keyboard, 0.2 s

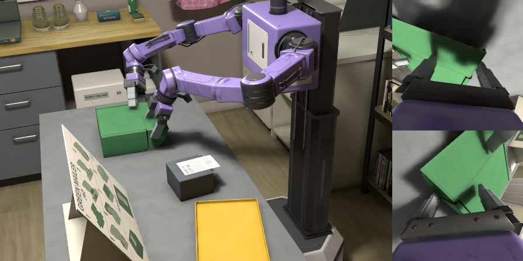R -264 854 1814, 2 77 -64, -21 -63 -75, 94. L -193 845 1644, -43 88 19, 21 30 -93, 94. Base. Camera 923, -2 47 88, 100 5 0

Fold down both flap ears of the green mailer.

R> d1 r1 L> r1
